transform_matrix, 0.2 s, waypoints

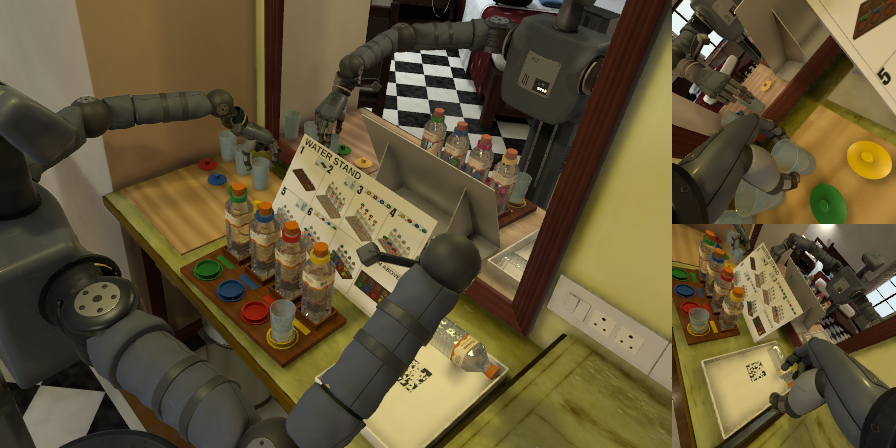R 442 -501 312, 0 0 -100, 82 57 0, 24, tips 15 20 124, 15 74 126, 6 44 74, -10 40 66, -22 39 60. L 735 257 85, 0 1 -100, -94 35 1, 48, tips 15 -16 125, 23 -78 126, 6 -79 126, -10 -40 66, -22 -39 60. Base. Camera -126 -820 966, 59 53 -62, 71 -70 7
right matrix: -0.571 0.821 -0.004 0.442 0.821 0.571 0.001 -0.501 0.003 -0.003 -1.000 0.312; gripper: 0.024; thumb: 0.015 0.020 0.124; index: 0.015 0.074 0.126; middle: 0.006 0.044 0.074; ring: -0.010 0.040 0.066; little: -0.022 0.039 0.060
left matrix: -0.347 -0.938 -0.004 0.735 -0.938 0.347 0.006 0.257 -0.004 0.006 -1.000 0.085; gripper: 0.048; thumb: 0.015 -0.016 0.125; index: 0.023 -0.078 0.126; middle: 0.006 -0.079 0.126; ring: -0.010 -0.040 0.066; little: -0.022 -0.039 0.060
base: 0.000 0.000 0.000

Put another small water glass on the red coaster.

right index: 0.015 0.073 0.125; little: -0.021 0.039 0.060
left matrix: -0.347 -0.938 -0.004 0.735 -0.938 0.347 0.007 0.257 -0.005 0.006 -1.000 0.085; gripper: 0.043; thumb: 0.016 -0.021 0.124; index: 0.023 -0.075 0.125; middle: 0.006 -0.075 0.125; ring: -0.010 -0.040 0.065; little: -0.021 -0.039 0.059
